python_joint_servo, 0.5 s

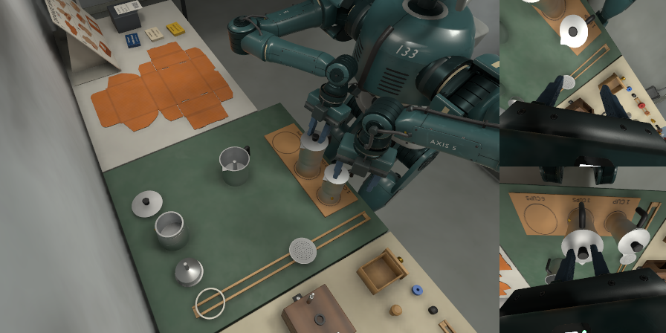R joints 84 14 -87 131 -105 98 -79, 279 3 952, 20 5 -98, -25 97 0, 29. L joints 135 52 -125 131 112 -75 102, 330 199 1021, 0 -1 -100, -56 83 -1, 70. Torso joints 387. Base. Camera 750 447 1674, -28 -50 -82, -87 49 0
right.servo_j([1.461, 0.240, -1.516, 2.283, -1.834, 1.705, -1.382])
right.gripper.move(0.029)
left.servo_j([2.355, 0.912, -2.187, 2.289, 1.950, -1.313, 1.780])
left.gripper.move(0.070)
torso.move(0.387)
base.move(0.000, 0.000, 0.000)

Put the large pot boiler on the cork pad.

right.servo_j([1.549, 0.251, -1.459, 2.286, -1.720, 1.707, -1.384])
left.servo_j([2.381, 0.899, -2.188, 2.297, 1.949, -1.321, 1.857])
left.gripper.move(0.092)
torso.move(0.381)
